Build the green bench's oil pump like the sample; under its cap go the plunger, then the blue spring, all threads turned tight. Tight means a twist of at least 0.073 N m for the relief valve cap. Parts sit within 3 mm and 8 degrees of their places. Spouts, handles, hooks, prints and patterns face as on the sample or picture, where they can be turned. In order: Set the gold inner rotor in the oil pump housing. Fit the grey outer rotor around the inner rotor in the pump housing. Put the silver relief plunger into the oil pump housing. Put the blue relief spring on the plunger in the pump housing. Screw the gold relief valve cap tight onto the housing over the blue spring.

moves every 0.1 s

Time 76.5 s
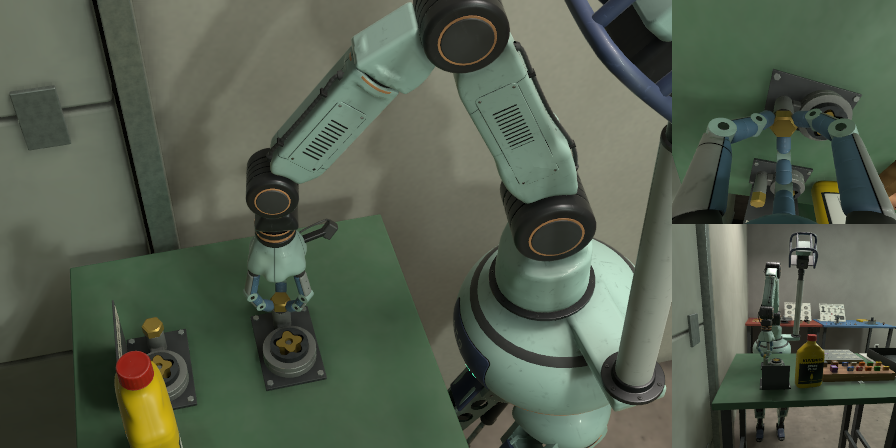C545 R472770477499600500489500401023t500480646i517510646m484509647e533643481

R501501500500555499500
R501501500500555500500
R501501500500555500500
R501501500499554500500
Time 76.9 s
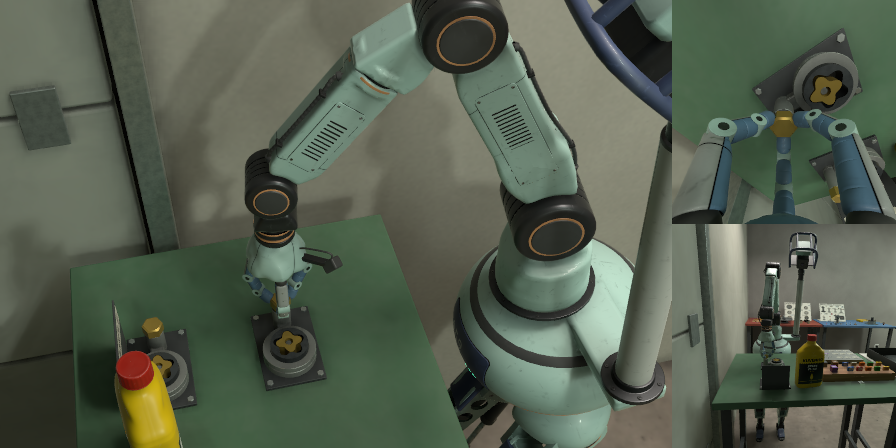C545 R472770477500600501419500441023t500480646i517510646m483509647e532643481

R501501500499554500500
R501501500500554500500
R501501500500554500500
R501501499500554500500
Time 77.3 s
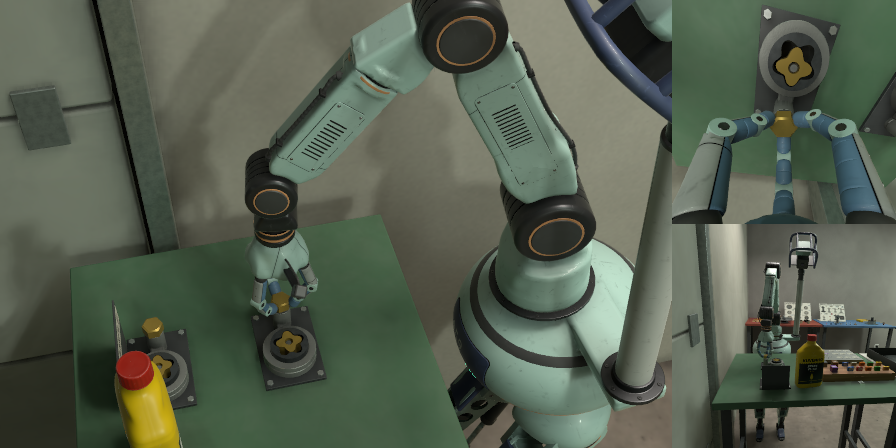C545 R472770478500600501402500518023t500480646i517510646m484509647e532643481

R501501499500554500500
R501501499499555500500
R501501499499554500500
R500501499500554500500
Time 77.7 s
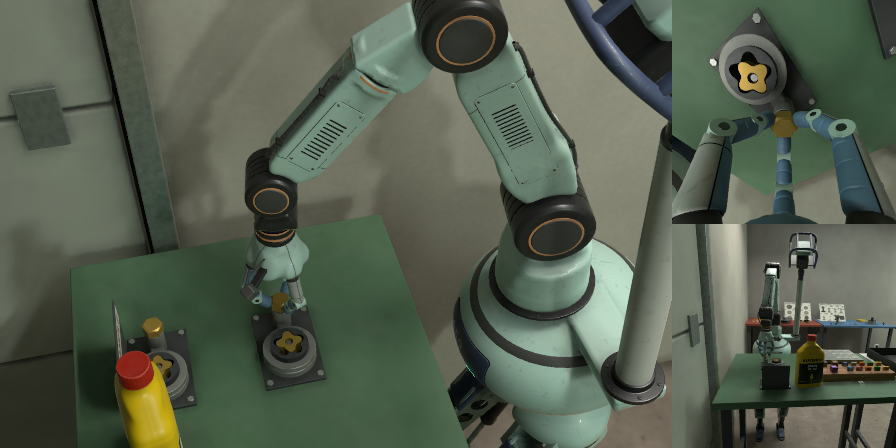C545 R472770478500600500447500585023t500480646i517510646m484510647e532643482

R500501499500554500500
R500501499500554500500
R500501499500554500500
R500501499500555501500
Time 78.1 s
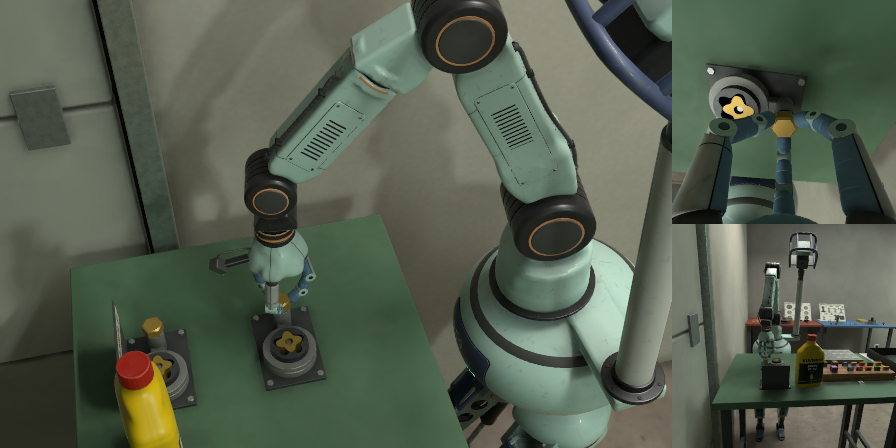C545 R472771478500600500525500597023t500480646i517510646m484510647e532643481

R500501499500555501500
R500501500500555500500
R500501500500553500500
R500501499500544500500
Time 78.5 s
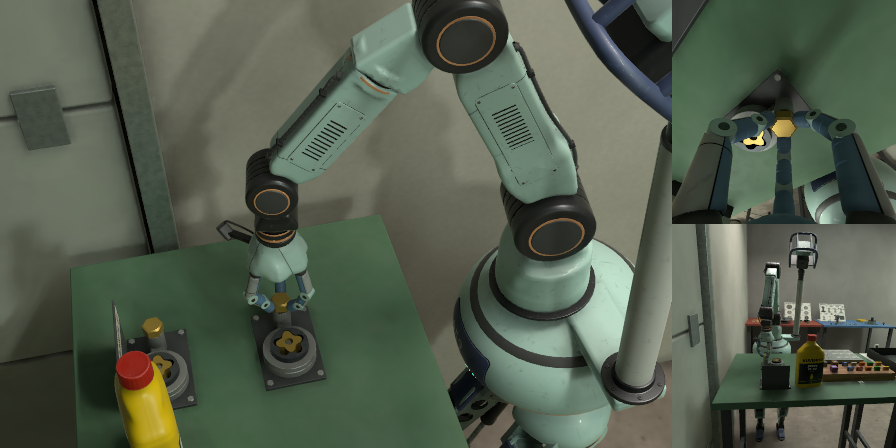C545 R472771477500600500587500549023t500480646i517510646m484509647e532643482

R500501500500535500500
R500501500500520500500
hold
hold
